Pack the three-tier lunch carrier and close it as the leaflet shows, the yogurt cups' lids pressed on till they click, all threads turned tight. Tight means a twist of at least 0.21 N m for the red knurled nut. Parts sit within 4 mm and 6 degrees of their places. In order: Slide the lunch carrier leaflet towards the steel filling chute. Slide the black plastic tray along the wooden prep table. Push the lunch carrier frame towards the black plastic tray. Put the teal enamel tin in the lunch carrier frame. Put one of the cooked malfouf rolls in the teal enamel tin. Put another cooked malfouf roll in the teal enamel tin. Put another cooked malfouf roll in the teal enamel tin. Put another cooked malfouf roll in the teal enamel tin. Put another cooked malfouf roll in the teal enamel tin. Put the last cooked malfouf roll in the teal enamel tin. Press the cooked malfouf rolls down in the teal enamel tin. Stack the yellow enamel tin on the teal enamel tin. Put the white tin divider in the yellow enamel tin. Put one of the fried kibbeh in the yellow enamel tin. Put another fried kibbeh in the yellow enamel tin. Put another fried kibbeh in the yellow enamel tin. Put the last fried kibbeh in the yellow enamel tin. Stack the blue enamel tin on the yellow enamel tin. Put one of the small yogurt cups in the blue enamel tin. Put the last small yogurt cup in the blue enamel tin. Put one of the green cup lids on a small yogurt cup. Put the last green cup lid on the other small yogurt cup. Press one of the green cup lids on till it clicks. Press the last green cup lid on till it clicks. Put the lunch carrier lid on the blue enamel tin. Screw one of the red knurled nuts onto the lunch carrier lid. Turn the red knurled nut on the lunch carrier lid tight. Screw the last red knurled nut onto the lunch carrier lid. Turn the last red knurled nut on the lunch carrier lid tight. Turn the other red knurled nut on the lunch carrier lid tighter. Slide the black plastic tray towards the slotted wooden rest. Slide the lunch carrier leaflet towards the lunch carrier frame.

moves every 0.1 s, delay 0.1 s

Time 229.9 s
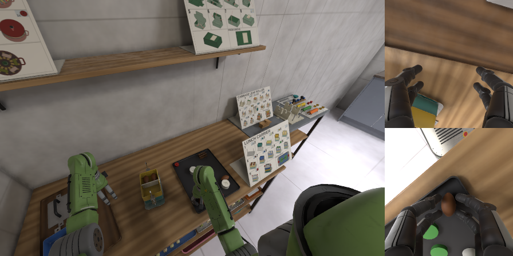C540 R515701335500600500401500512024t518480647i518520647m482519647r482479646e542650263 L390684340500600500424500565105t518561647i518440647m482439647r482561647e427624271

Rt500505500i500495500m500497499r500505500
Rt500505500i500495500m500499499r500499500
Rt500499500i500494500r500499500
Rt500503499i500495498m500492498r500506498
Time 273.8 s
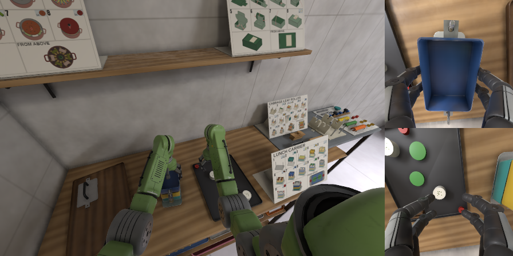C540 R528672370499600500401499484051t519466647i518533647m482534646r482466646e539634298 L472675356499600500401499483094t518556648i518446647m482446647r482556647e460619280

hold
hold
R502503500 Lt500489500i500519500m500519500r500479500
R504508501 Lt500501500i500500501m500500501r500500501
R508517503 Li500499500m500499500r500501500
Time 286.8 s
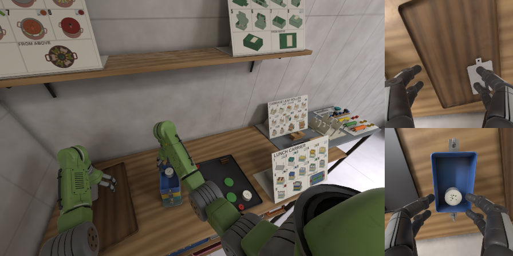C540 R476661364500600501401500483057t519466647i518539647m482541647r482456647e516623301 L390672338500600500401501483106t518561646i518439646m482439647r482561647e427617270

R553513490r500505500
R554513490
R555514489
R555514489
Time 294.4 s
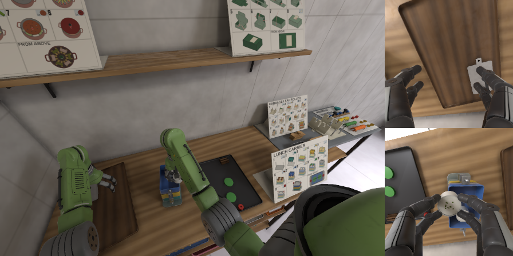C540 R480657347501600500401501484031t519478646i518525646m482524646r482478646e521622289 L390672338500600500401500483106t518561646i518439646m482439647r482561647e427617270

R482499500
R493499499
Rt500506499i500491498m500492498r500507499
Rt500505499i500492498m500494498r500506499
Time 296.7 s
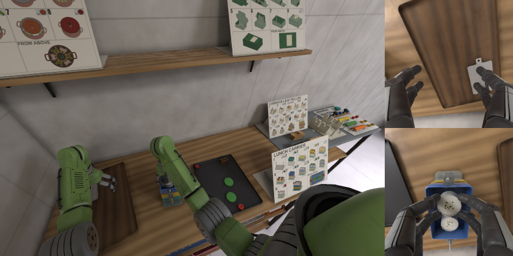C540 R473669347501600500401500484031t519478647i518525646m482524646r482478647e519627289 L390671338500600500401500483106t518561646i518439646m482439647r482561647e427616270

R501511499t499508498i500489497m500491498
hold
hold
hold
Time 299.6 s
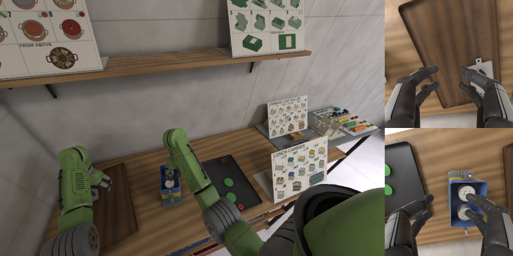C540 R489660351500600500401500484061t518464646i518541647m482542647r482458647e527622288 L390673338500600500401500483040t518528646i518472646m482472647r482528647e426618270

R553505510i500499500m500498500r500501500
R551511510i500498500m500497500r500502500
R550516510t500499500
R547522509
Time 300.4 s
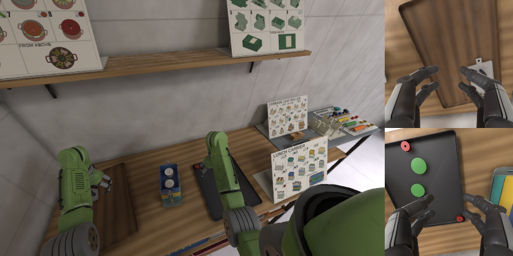C540 R534676360500600499401499484056t518464646i518536646m482536646r482463647e543631285 L389673338500600500401500483040t518528646i518472646m482472647r482528647e426618270

R543530508
R542529508
R538526507
R530520505
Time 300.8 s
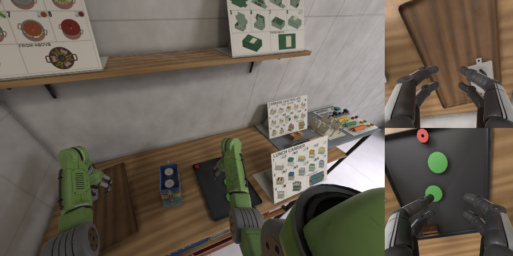C540 R552689364500600499401499484056t518464646i518536646m482536646r482464647e548635288 L389673338500600500401500483040t518528646i518472646m482472647r482528647e426618270

R520514503
R510507502
hold
R501499499
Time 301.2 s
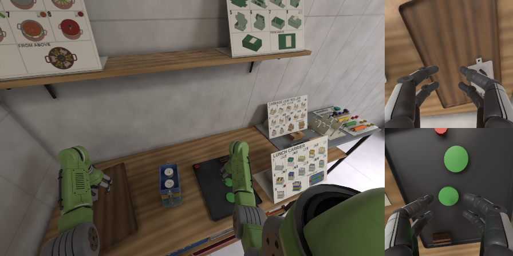C540 R559694365500600500401500484056t518464646i518536646m482536646r482464647e549635289 L389673338500600500401500483040t518528646i518472646m482472647r482528647e426618270

hold
R500499499
R500499499500501500500
hold
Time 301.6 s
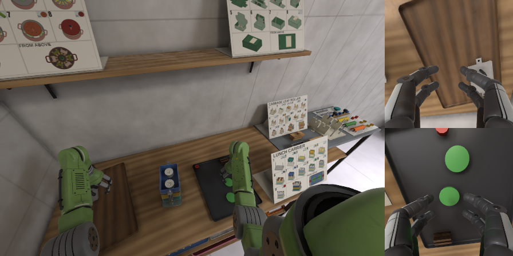C540 R560694365500600500401500484056t518464646i518536646m482536646r482464647e549635289 L389673338500600500401500483040t518528646i518472646m482472647r482528647e426618270

hold
hold
R499499499
R498499499
hold
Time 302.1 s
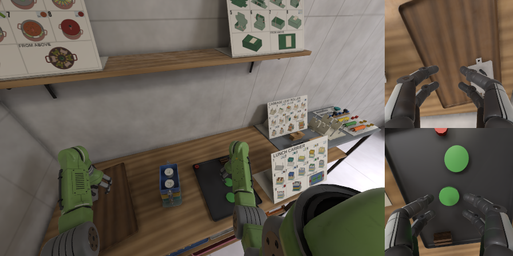C540 R559694365500600500401500485056t518464646i518536646m482536646r482464647e549635289 L389673338500600500401500483040t518528646i518472646m482472647r482528647e426618270

hold
hold
R500505499
R501511499
R501519498
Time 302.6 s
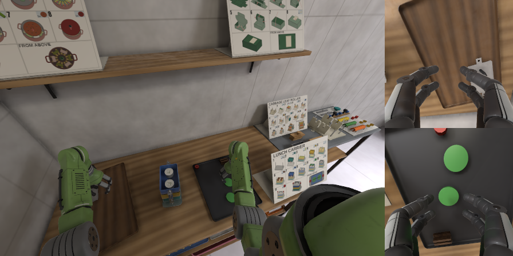C540 R559696365500600500401500485056t518464646i518536646m482536646r482464647e549636289 L389673338500600500401500483040t518528646i518472646m482472647r482528647e426618270

R501524498
R500520498
R500512499
R500505499
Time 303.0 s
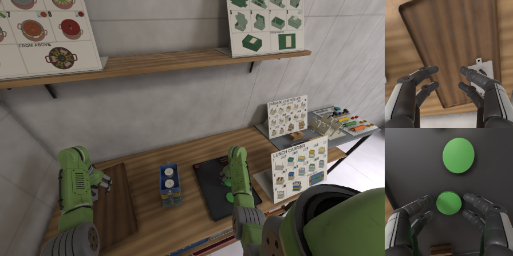C540 R559704365500600499401500485056t518464646i518536646m482536646r482464647e549638289 L389673338500600500401500483040t518528646i518472646m482472647r482528647e426618270

hold
hold
hold
Rt500505500i500495500m500495500r500505500
R500500499
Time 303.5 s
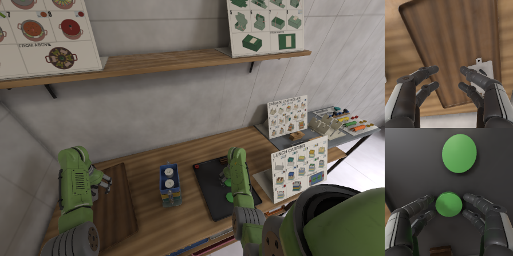C540 R559705365500600500401500485056t518464646i518536646m482536646r482464647e549638289 L389673338500600500401500483040t518528646i518472646m482472647r482528647e426618270

Rm500495500r500505500
Rt500505500i500495500m500495500r500505500
Rt500505500i500495500m500495500r500505500
Rt500505500m500495500r500505500
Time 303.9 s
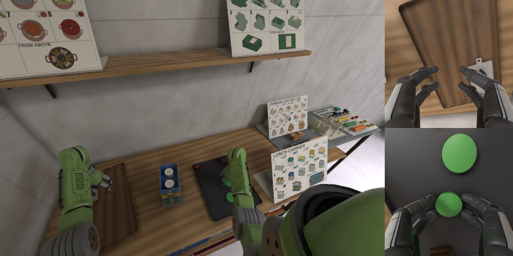C540 R559705365500600500401500485046t518469646i518531646m482531647r482469647e549638288 L389673338500600500401500483040t518528646i518472646m482472647r482528647e426618270

Rt501500500i500495500m500495500r500505500
Rt500502500i500498500m500497500r500503500
Rt500505498i500492498m500492498r500507498
Rt500510498i500488497m500488497r500512497
R500496499t500509498
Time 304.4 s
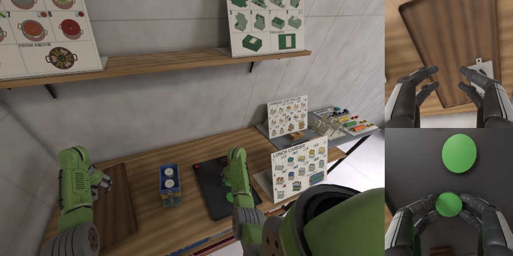C540 R559705365500600500401500485040t519472647i518528647m482528647r482472647e549638289 L389673338500600500401500483040t518528646i518472646m482472647r482528647e426618270

R500489499
R499478499
R498465499
R489459499m500489497
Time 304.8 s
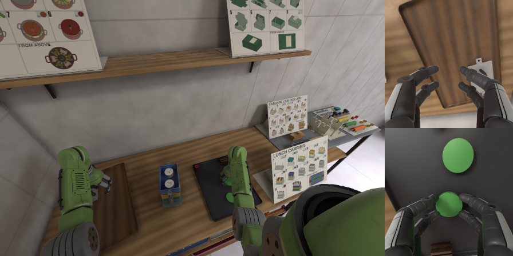C540 R559699365500600500401500485038t519474646i518527646m482527646r482473646e549636288 L389673338500600500401500483040t518528646i518472646m482472647r482528647e426618270

R475461499500499500500
R463465499
R456468499
R453470498
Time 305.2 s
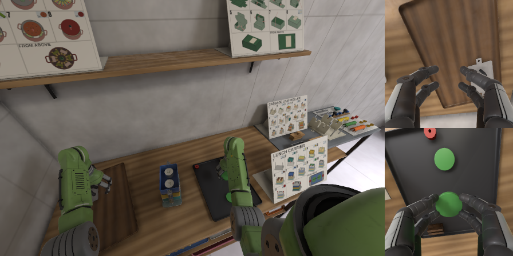C540 R547683365500600501401501484038t519474646i518527646m482527646r482473646e545633288 L389673338500600500401500483040t518528646i518472646m482472647r482528647e426618270

R452470499
R452470499
R452470498
R451472498
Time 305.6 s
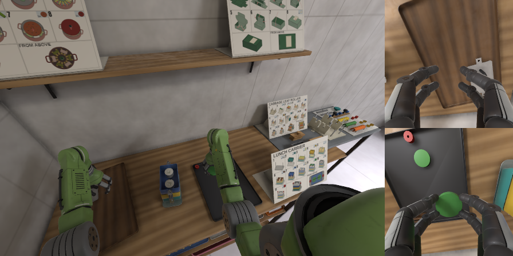C540 R529671365501600501401501484038t519474646i518527646m482527646r482473646e540629291 L389673338500600500401500483040t518528646i518472646m482472647r482528647e426618270

R449476499
R448482499
R447488498e477484511 Le499500501
R446493498e475486511
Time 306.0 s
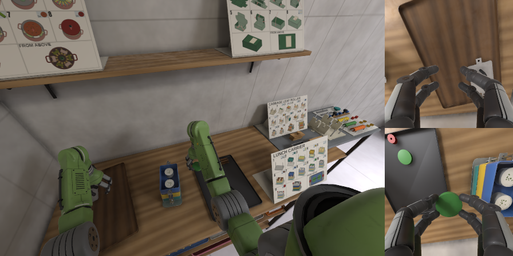C540 R507662365501600500401501484038t519474646i518527646m482527646r482473646e531623295 L389673338500600500401500483040t518528646i518472646m482472647r482528647e426618270

R445496498
R447499498
R451498499
R461499498
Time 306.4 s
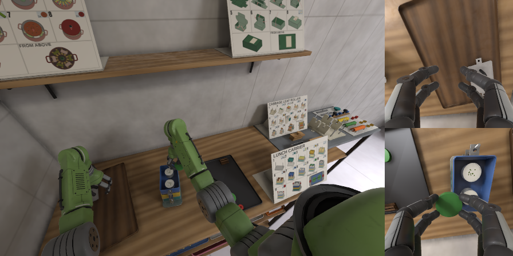C540 R483660365501600500401501484038t519474646i518527646m482527646r482473646e520618300 L390673338500600500401500483040t518528646i518472646m482472647r482528647e427619270

R474499499
R487500499
R497499499
hold
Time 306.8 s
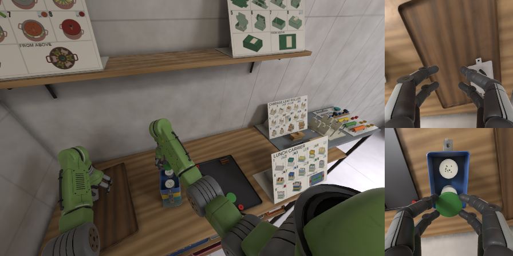C540 R470660365501600500401501484038t519474646i518527646m482527646r482473646e513616303 L390673338500600500401500483040t518528646i518472646m482472647r482528647e427619270

hold
hold
hold
hold
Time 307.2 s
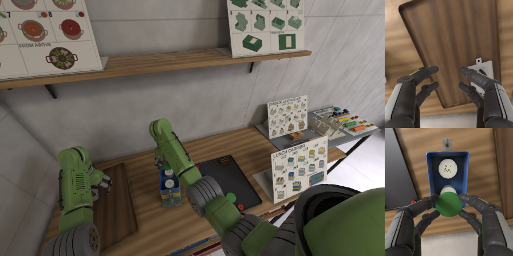C540 R470660365500600500401500484038t519474646i518527646m482527646r482473646e513616303 L390673338500600500401500483040t518528646i518472646m482472647r482528647e427619270

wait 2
R502499499
hold
Rt499507498i501489497m501489497r501511497
Ri501489497m501489497r501511497
Ri501489497m501489497r501511497
R502502499i501490497m501489497r501511497
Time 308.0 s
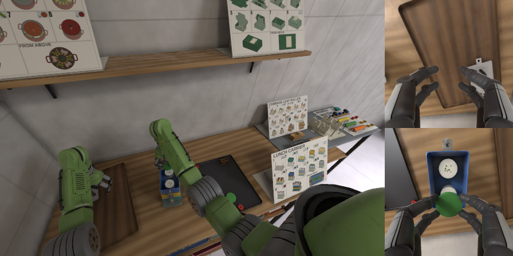C540 R470660365500600500401500484038t518473646i518527646m482527646r482473646e513616303 L390673338500600500401500483040t518528646i518472646m482472647r482528647e427619270

R502506498i501490497m501489497r501511497
R502513498i501490498m501490498r501510498
R502521499i501490498m501490498r501510498
R502524499i501490498m501490498r501510498
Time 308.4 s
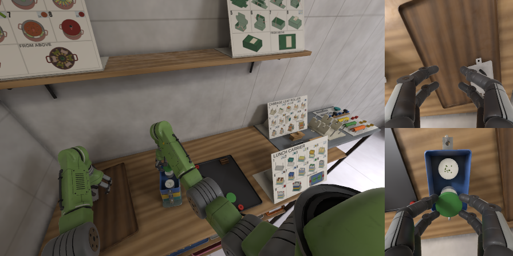C540 R470664365500600500401500484038t518473646i518527646m482527646r482473646e513618302 L390673338500600500401500483040t518528646i518472646m482472647r482528647e427619270

R502521499i501490497m501489497r501510497
R501516499i501489497m501489497r501510497
R501510499i501489497m501489497r501510497
R501504499i501490498m501489498r501510498
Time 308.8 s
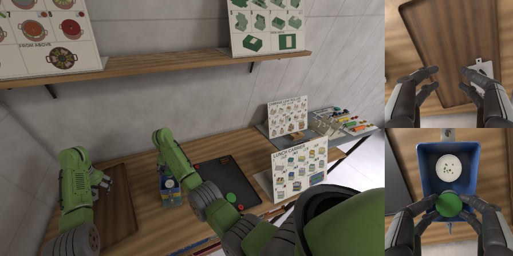C540 R471673365500600500401500484038t518473646i518527646m482527646r482473646e514622301 L390673338500600500401500483040t518528646i518472646m482472647r482528647e427619270

R501501499i501490498m501489498r501510498
Ri501490498m501489498r501510498
Ri501489497m501489497r501510497
Ri501489497m501489497r501510497
Ri501489497m501489497r501510497
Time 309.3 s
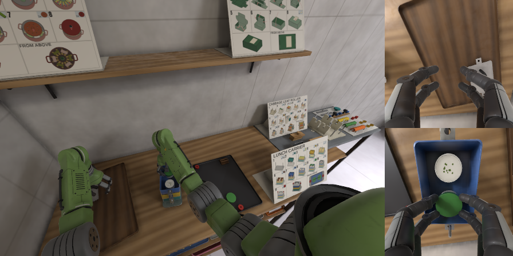C540 R471674365500600500401500484038t518473646i518527646m482527647r482473646e514623301 L390673338500600500401500483040t518528646i518472646m482472647r482528647e427619270

Ri501490497m502489497r501510497
Rt500504499i501495499m501495499r501505499
Rt500501500i500500501m500500501r500500501
Rt500499500i500501500m500501500r500499500
Rt500498500i500501500m500501500r500499500
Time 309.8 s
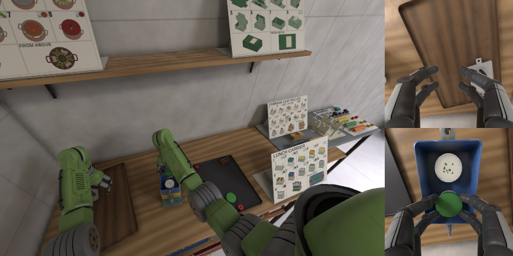C540 R471674365500600500401500484040t519473647i518529647m482529647r482472647e514623301 L390673338500600500401500483040t518528646i518472646m482472647r482528647e427619270

Rt500498499i500502499m500502499r500498499
Rt500497500i500502500m500503500r500497500
Rt500493500i500507500m500507500r500493500
Ri500506500
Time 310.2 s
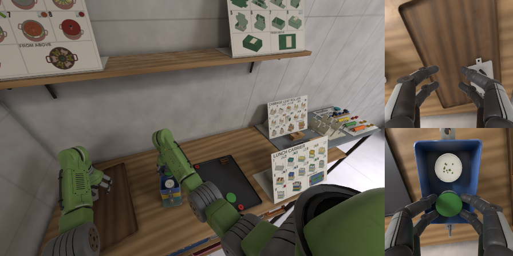C540 R471674365500600500401500484044t519470646i518530646m482530647r482470646e514623301 L390673338500600500401500483040t518528646i518472646m482472647r482528647e427619270

Ri500504500
Ri500504500m500504500r500494500
Rm500504499
Ri500504500m500505499r500493500
Rm500505500r500492501
Ri500505501m500506501
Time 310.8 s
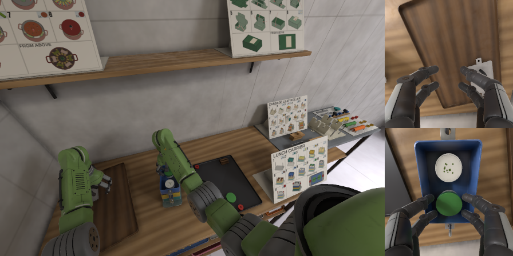C540 R471674365500600500401500484054t519464646i518534646m482534646r482467646e514623301 L390673338500600500401500483040t518528646i518472646m482472647r482528647e427619270

Rr500491501
Ri500505501m500506501r500491501
R501498499i500505501m500506501r500490501
R501492498i500506500
R502483498m500506500r500490500
R503473498i500501500m500502500r500494500
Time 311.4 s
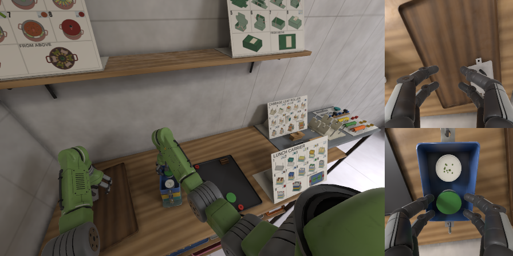C540 R471671364500600500401500483059t519464646i518539647m482539647r482460647e514622301 L390673338500600500401500483040t518528646i518472646m482472647r482528647e427619270

R510473497i500497500m500498500r500502500
R521481494m500496500r500506500
R533491491
R544496489r500504500
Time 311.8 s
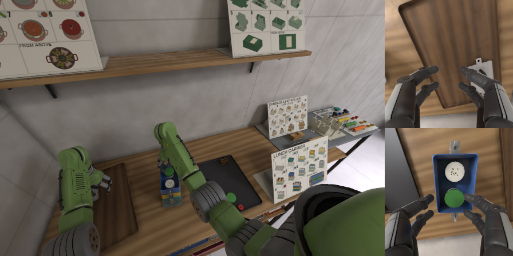C540 R477662363500600501401500484057t519464646i518537647m482538647r482461647e516620300 L390673338501600500401501483040t518528646i518472646m482472647r482528647e427619270

R551500487
R553501486
R552503486
R552507487
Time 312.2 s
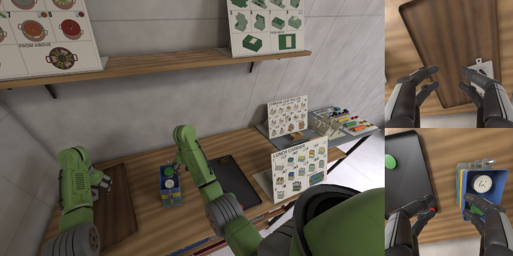C540 R497662358499600501401499484057t519464646i518537647m482537647r482463647e527623292 L390673338500600500401500483040t518528646i518472646m482472647r482528647e426619270

R551513487
R549518487
R547522488
R546526488
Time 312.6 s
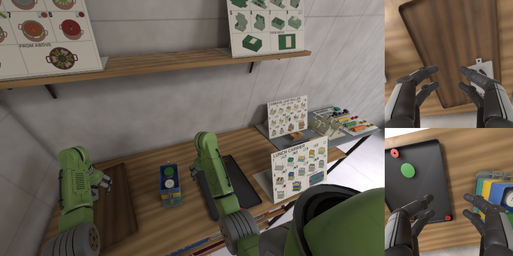C540 R518668352499600501401499484057t519464646i518537647m482537647r482463647e537628282 L389673338500600500401500483040t518528646i518472646m482472647r482528647e426619270

R544529488
R544529488
R544529488
R543528488
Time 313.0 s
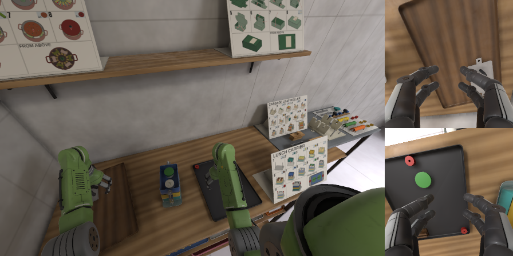C540 R538680347499600500401499484057t519464646i518537647m482537647r482463647e543634273 L389673338500600500401500483040t518528646i518472646m482472647r482528647e426619270

R541527489
R538525490
R530519492
R519512494
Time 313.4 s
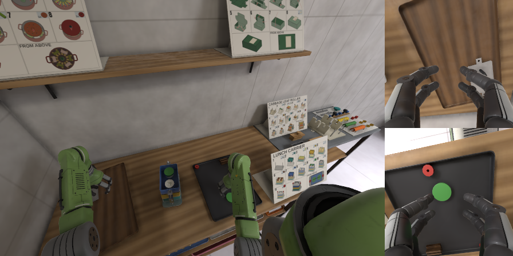C540 R554692343499600500401499484057t519464646i518537647m482537647r482463647e546639267 L389673338500600500401500483040t518528646i518472646m482472647r482528647e426619270

R510507496
R504502498
hold
R500499499
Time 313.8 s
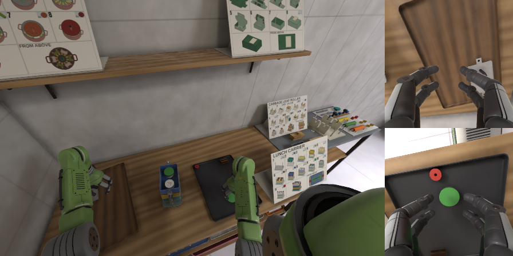C540 R558694342500600500401500484057t519464646i518537647m482537647r482463647e547640266 L389673338500600500401500483040t518528646i518472646m482472647r482528647e426619270

hold
hold
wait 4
R499505499
R499511500
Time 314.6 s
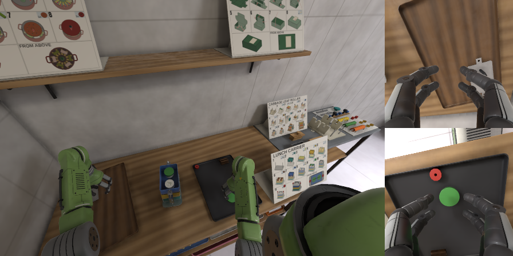C540 R558695342500600500401500484057t519464646i518537647m482537647r482463647e547640266 L389673338500600500401500483040t518528646i518472646m482472647r482528647e426619270

R500519500500501500500
R500523499
R500520498
R500512499
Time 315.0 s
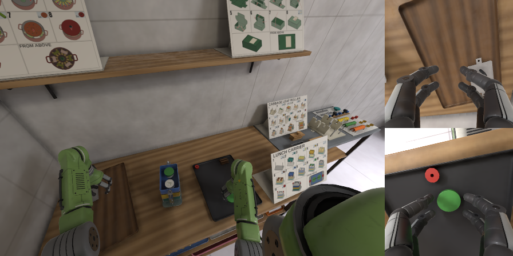C540 R558702342500600500401500485057t519464646i518537647m482537647r482463647e547642266 L389673338500600500401500483040t518528646i518472646m482472647r482528647e426619270

R500506499
hold
Rr500501500
hold
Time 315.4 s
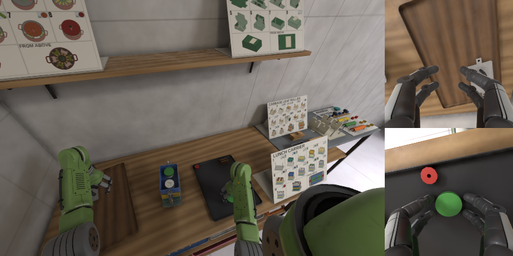C540 R558706342500600500401500485056t519464646i518536647m482536647r482463647e547643266 L389673338500600500401500483040t518528646i518472646m482472647r482528647e426619270

Rt500503501i500497500m500497500r500503500
Rt500505500i500495500m500495500r500505500
Rt500505500r500505500
Rt500506500i500495500m500495500r500505500
Rt500505500i500494500m500495500r500506500
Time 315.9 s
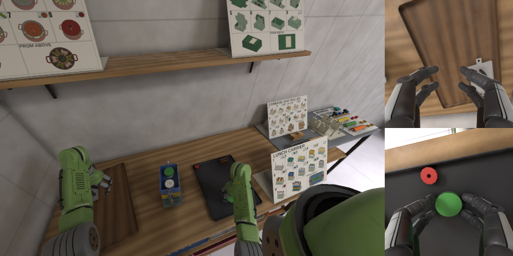C540 R558706342500600500401500485048t519469647i518533647m482533647r482467647e547643266 L389673338500600500401500483040t518528646i518472646m482472647r482528647e426619270

Rt500505500i500494500m500494500r500506500
Rt500505500i500494500m500494500r500506500
Rt500501500i500499500m500499500r500506500
Rt500503499i500495499m500495499r500505499
Rt500507498i500489497m500489497r500509497
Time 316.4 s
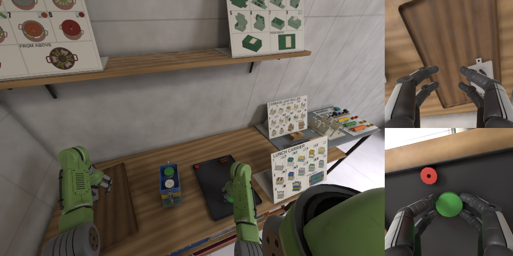C540 R558705342500600500401500485040t519473647i518529647m482529647r482472647e547643266 L389673338500600500401500483040t518528646i518472646m482472647r482528647e426619270

R500500499t500509497i500486496m500486496r500512496
R500494499
R501485499
R500472499
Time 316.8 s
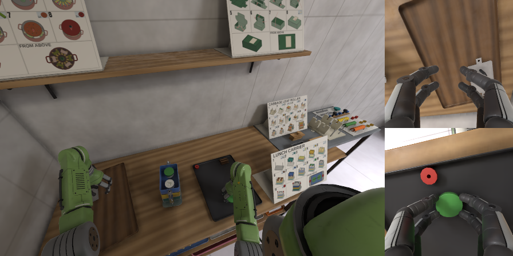C540 R558705342500600500401500485038t519474646i518528646m482528646r482473646e546643265 L389673338500600500401500483040t518528646i518472646m482472647r482528647e426619270

R496462500
R484460501
R471463501
R461467501
